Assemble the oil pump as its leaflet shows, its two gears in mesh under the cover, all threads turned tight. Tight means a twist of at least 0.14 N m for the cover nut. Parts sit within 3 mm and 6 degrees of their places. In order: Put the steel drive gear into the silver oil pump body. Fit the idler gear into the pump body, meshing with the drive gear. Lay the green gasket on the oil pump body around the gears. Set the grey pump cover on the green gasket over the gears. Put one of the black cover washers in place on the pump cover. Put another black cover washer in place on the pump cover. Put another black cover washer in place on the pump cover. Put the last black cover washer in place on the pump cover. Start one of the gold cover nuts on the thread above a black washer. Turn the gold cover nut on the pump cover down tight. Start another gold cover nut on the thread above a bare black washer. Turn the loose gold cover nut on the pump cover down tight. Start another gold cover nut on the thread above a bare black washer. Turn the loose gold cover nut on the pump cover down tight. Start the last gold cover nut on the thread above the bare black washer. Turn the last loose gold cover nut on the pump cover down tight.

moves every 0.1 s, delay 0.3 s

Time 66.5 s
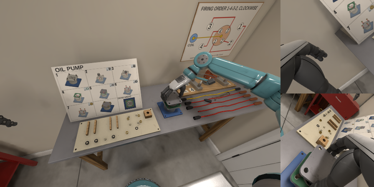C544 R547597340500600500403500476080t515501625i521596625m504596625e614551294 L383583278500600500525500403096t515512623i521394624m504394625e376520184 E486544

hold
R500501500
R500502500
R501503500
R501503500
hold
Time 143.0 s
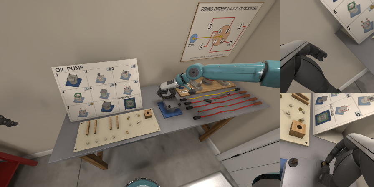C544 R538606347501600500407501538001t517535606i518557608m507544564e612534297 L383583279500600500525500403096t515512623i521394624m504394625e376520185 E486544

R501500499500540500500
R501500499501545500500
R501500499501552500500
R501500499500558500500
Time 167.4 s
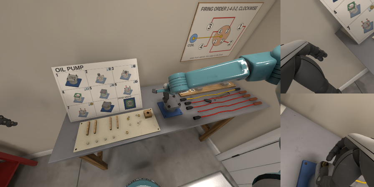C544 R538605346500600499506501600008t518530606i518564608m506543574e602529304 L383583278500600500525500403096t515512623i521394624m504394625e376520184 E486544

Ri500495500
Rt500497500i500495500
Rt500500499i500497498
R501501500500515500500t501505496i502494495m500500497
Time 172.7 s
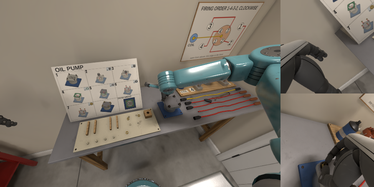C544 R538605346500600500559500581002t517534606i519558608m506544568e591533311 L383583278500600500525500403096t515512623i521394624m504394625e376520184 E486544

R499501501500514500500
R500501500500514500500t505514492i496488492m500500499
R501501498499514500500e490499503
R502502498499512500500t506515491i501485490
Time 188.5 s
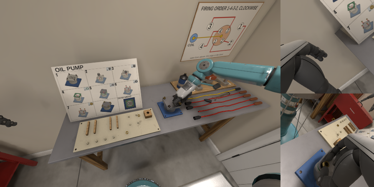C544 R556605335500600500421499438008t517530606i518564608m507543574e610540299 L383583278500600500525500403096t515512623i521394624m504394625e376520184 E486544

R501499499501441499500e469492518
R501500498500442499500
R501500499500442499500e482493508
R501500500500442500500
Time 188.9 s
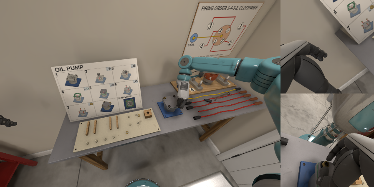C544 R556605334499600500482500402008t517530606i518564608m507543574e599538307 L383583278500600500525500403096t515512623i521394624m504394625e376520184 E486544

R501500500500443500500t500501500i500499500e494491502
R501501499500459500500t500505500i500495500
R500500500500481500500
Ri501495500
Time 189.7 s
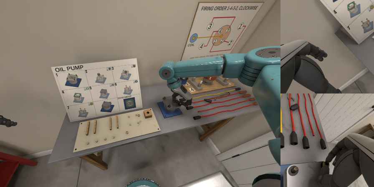C544 R557605334500600500586500450002t517534606i518560608m507543574e590534311 L383583278500600500525500403096t515512623i521394624m504394625e376520184 E486544

R499500501500539500500i502491494m500500497
R499500501499554500500t501510495i502489494m500500497
R499500501500558500500m500500497e510507496
R499500501500558500500m500500497
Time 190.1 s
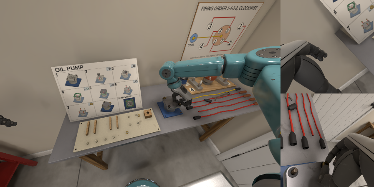C544 R557605334500600501582500442001t518534606i518558608m507543572e590535311 L383583278500600500525500403096t515512623i521394624m504394625e376520184 E486544

R499500501500558500500m500500497
R500500502500558500500e528504484
R500500502500557500500m500500497
R500500502500557500500e536499473
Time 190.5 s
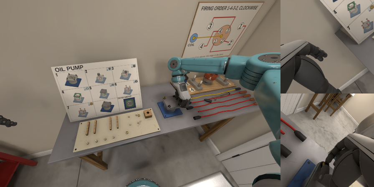C544 R556605334500600500515500401001t518534606i518558608m507543568e594538309 L383583278500600500525500403096t515512623i521394624m504394625e376520184 E486544

R501500501500558500500
R501500501500558500500m500501498
R501500501500558500500
R502500501500556500500
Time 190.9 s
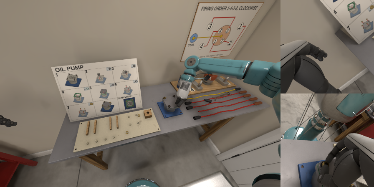C544 R556605335500600500437500422001t518534606i518558608m507543565e607540301 L383583278500600500525500403096t515512623i521394624m504394625e376520184 E486544

R502501501500553500500
R502501500501548500500
R501500500501543500500
R501500500500540501500
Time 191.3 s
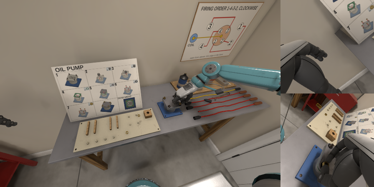C544 R557605335500600500400500494002t518534606i518558608m507544563e622540285 L383583278500600500525500403096t515512623i521394624m504394625e376520184 E486544

R501500499500539501500
R501500499500539500500
R501500499499539500500
R501501499499541500500e496497511
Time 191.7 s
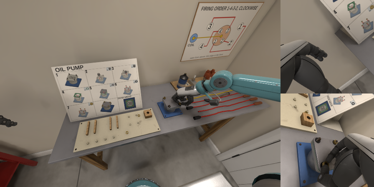C544 R557605335500600500417500555002t518534606i518558608m507544563e628541275 L383583278500600500525500403096t515512623i521394624m504394625e376520184 E486544

R501500499500545500500
R500500499500550500500
R500500499500555500500
R500500499500557500500
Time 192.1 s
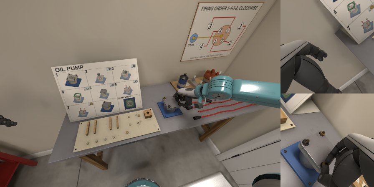C544 R558605335500600499459501591002t518534606i518558608m507544563e628541275 L383583278500600500525500403096t515512623i521394624m504394625e376520184 E486544

R500500499500558499500e458498549
R499500499500559499500
R499500499499559499500e455500538
R499500499499553499500t501508496i502492496m500501500e460496529
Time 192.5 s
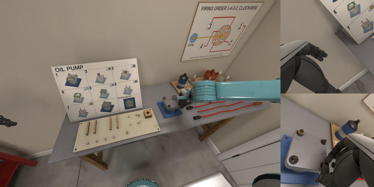C544 R558605334499600500533500594002t518534606i518558608m507544563e619540290 L383583278500600500525500403096t515512623i521394624m504394625e376520184 E486544

R499500499499533498500t500502499i500497499m500501500e475492517
Rt501499500i500501500m500499500
Rt501498500m500499500
R500500500t501497501i500502500
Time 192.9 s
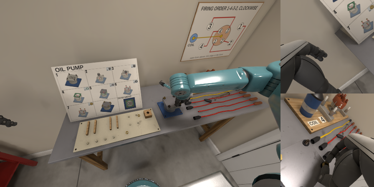C544 R558605334499600501591501541002t517534606i518558608m507544563e602540305 L383583278500600500525500403096t515512623i521394624m504394625e376520184 E486544

Rt500497501i500503500
R500500500500500500500t500497500i500503500
Rt500499500i500503500m500500504
R500500500500485500500m500500506
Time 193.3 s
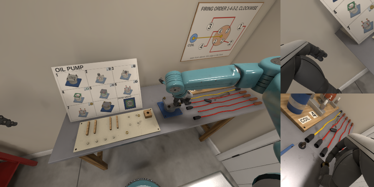C544 R557605334500600500595500531005t518532606i518560608m507544563e599539307 L383583278500600500525500403096t515512623i521394624m504394625e376520184 E486544

R501500501500461500500m500500506e524492484
R502500501500444500500m500500506
R501500500500439500500m499500505
R500500501500439500500
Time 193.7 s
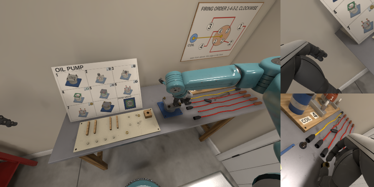C544 R557605334500600500593500538008t518530607i518563608m507544567e601538306 L383583278500600500525500403096t515512623i521394624m504394625e376520184 E486544

R500499501500438500500m500500502
R500499501500442500500
R500499501500448501500
R500500502500453501500
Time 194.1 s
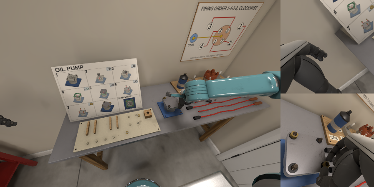C544 R558605334500600500534500594008t518530607i518563608m506544573e617538292 L383583278500600500525500403096t515512623i521394624m504394625e376520184 E486544

R500500502500457501500
R499500502500460501500
R499499502500461501500
R500500501500461500500e497495509
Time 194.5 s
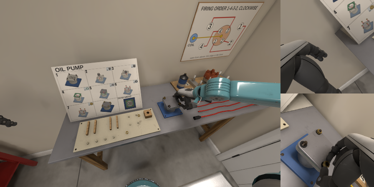C544 R557605334501600499459501591008t518530607i518563608m506544574e628541275 L383583278500600500525500403096t515512623i521394624m504394625e376520184 E486544

R499500500501460500500
R499500500500460500500
R498500500500455500500
R498500500500448500500
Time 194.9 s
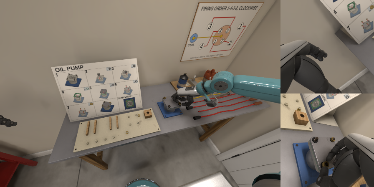C544 R557605335500600499417501555008t518530607i518563608m506544574e628540275 L383583278500600500525500403096t515512623i521394624m504394625e376520184 E486544

R497500499500442501500
R497500499499439501500e464497542
R498499498500438500500
R499499499500438499500e458495536
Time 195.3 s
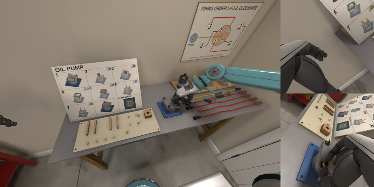C544 R557605335501600500400501494008t518530607i518563608m506544574e622539286 L383583278500600500525500403096t515512623i521394624m504394625e376520184 E486544

R500501498500438499500
R500500499500438499500
R501501498500438499500e467495519
R501500499501438499500
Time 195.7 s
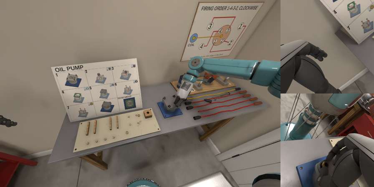C544 R556605334499600500450500413008t518530607i518563608m506544574e602538305 L383583278500600500525500403096t515512623i521394624m504394625e376520184 E486544

R502500499501438499500
R502500499501438500500e488491505
R501500500500451500500t500505500i500494500
R500499500500475499500
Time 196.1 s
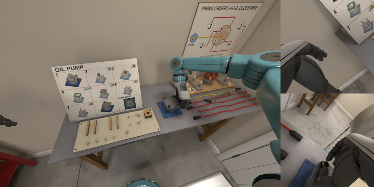C544 R556605334500600500526500403008t518530607i518563608m506544574e593536310 L383583278500600500525500403096t515512623i521394624m504394625e376520184 E486544

Ri501494500
R501500500500500500500t500500499i500499499
Rt500502498i501495497m500500499
Rt501506496i502492495m500500497
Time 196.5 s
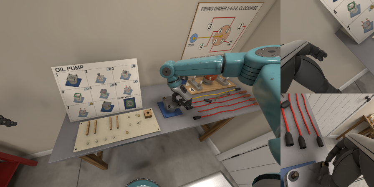C544 R557605334501600500580500441002t518534607i518559609m507544574e590534311 L383583278500600500525500403096t515512623i521394624m504394625e376520184 E486544

R500501501500514500500t501510495i502490494
R499501501500537500500m500500497
R499501501500555500500t501511495i501489494m500500497e509507496
R499501502500561500500m500500497
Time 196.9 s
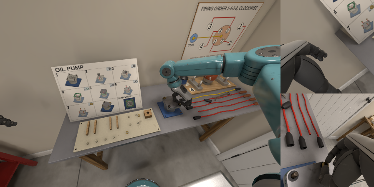C544 R557605333500600500580500440002t518534606i519557608m507544573e590534311 L383583278500600500525500403096t515512623i521394624m504394625e376520184 E486544

R499501502500562500500m500500497e521504489
R499501502500562500500m500500497
R500501502500562500500
R500501502500563500500t502511494m500500497e539501473
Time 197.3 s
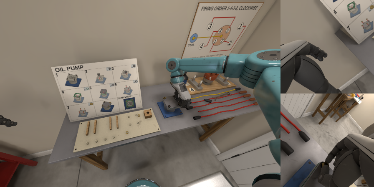C544 R556605334500600500526500403002t517534606i518558608m507544569e593536310 L383583278500600500525500403096t515512623i521394624m504394625e376520184 E486544

R501501502500563500500
R501501502500562501500
R502501501500561501500m500501498
R502501501500561500500
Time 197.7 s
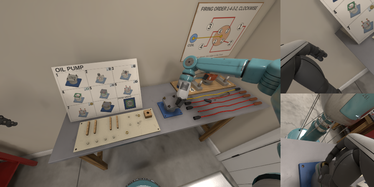C544 R556605335501600500433500426002t518534606i518558608m507544565e610538299 L383583278500600500525500403096t515512623i521394624m504394625e376520185 E486544

R502501500500557500500
R502501500501549501500
R502501500501542501500
R501501499500540501500
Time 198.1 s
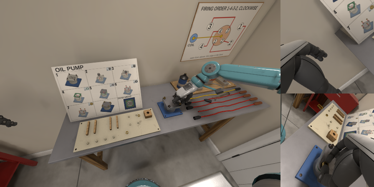C544 R557605335501600500400501493002t518534606i518558608m507545563e622539286 L383583278500600500525500403096t515512623i521394624m504394625e376520184 E486544

R501501499500539501500
R501501499500539500500
R501501499500539500500
R500500499500542500500
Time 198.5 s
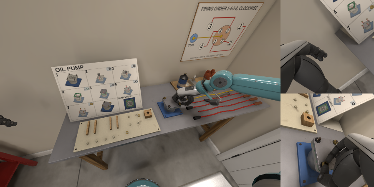C544 R557605335500600500421500561002t518534606i518558608m507545563e629541274 L383583278500600500525500403096t515512623i521394624m504394625e376520184 E486544

R500500499500544501500
R500500499500548501500
R500500499500555500500
R499500499500560500500e461498552
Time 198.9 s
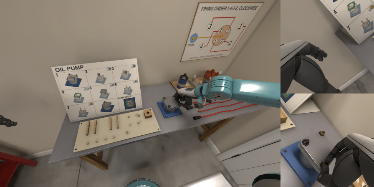C544 R558605335501600500460501592002t518534606i518558608m507545563e628541275 L383583278500600500525500403096t515512623i521394624m504394625e376520184 E486544

R499500499500562499500e454495553
R499500499500562499500
R499500499500562499500e456500537
R498500499500551499500t500506497i501493497e463494527
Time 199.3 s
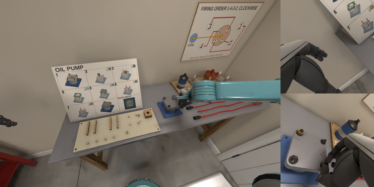C544 R558605334499600500534501594002t518534606i518557608m507545563e618541290 L383583278500600500525500403096t515512623i521394624m504394625e376520185 E486544

R499500500500528499500t500501500i500499500
Rt501499500i500501500e491493505
Rt501498500i500502500
Rt501497500i500503500
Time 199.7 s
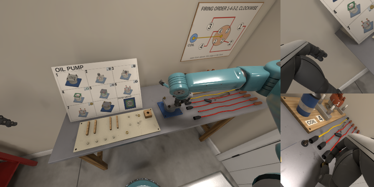C544 R558605334500600501593500538002t518534606i518558608m507545563e601539306 L383583278500600500525500403096t515512623i521394624m504394625e376520184 E486544

Rt500497500i500503500
Rt500497500i499504499m500500501
R500500499500497500500t500499500m500499505
R500500500500478500500m500499506
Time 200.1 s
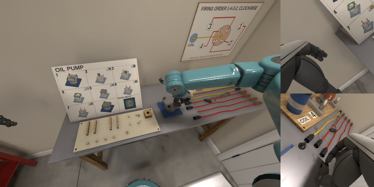C544 R557605334500600501595499530005t518532606i518559609m507545563e599538307 L383583278500600500525500403096t515512623i521394624m504394625e376520184 E486544

R501500501499455500500i500501500m500500506
R501500501499442500500m500500506e541495469
R501500501500439500500m500500505
R500500501500439501500
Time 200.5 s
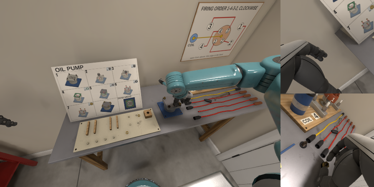C544 R558605334500600500587500550009t518530606i518563608m507544568e605537303 L383583278500600500525500403096t515512623i521394624m504394625e376520184 E486544

R500500501500439501500m500500502
R500499501501444501500
R500499501501449501500
R500500501500453501500
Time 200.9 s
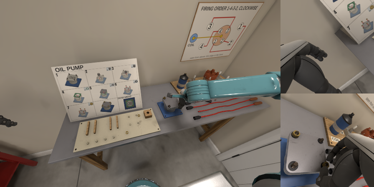C544 R558605334500600499518501598009t518530606i518564608m507544573e623539285 L383583278500600500525500403096t515512623i521394624m504394625e376520184 E486544

R500500502500458501500
R500500502500461500500
R499500501500461500500
R499500501500461500500
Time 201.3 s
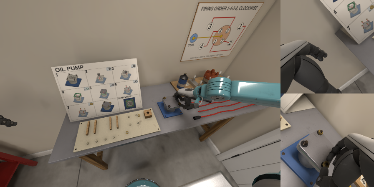C544 R557605334500600499455501589009t518530606i518564608m507544574e628541274 L383583278500600500525500403096t515512623i521394624m504394625e376520184 E486544

R499500501500461500500e492494517
R499500500500459500500
R498499499500453501500
R498500499500447501500
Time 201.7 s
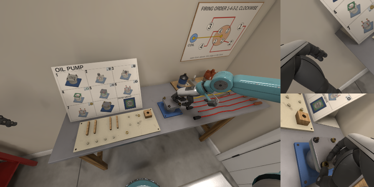C544 R557605335500600500415501552009t518530606i518564608m507544574e628540275 L383583278500600500525500403096t515512623i521394624m504394625e376520184 E486544

R498500499500443500500e469497541
R498500499500440500500
R498499499500439500500e460496539
R498500498500439500500
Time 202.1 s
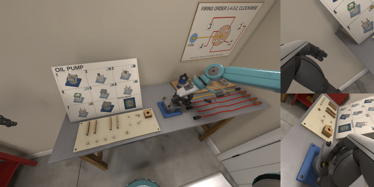C544 R557605335500600500401500489009t518530606i518564608m507544574e621539286 L383583278500600500525500403096t515512623i521394624m504394625e376520184 E486544

R500500498500439499500
R500501498500438499500e463497524
R501500499501438499500
R501500499501438499500e474492513
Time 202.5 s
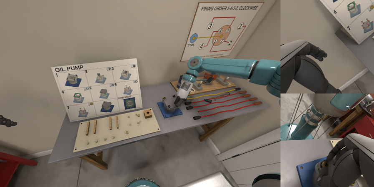C544 R556605334499600500453499412009t518530606i518564608m507544574e602538305 L383583278500600500525500403096t515512623i521394624m504394625e376520184 E486544

R501500499500439499500
R501500499500441499500t499502500i500498500
R501500500500459500500t500505500i501495500e494492502
R501500500500482500500t500505500
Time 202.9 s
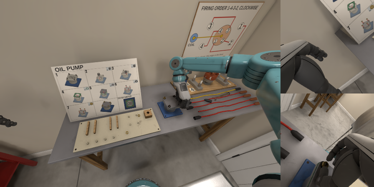C544 R556605334499600500529500404009t518530606i518564608m507544574e593536310 L383583278500600500525500403096t515512623i521394624m504394625e376520184 E486544

Ri500495500
Rt500499500i500495500
Rt500497500i500497500
R500500500500502500500t500501498i501497498m500500499
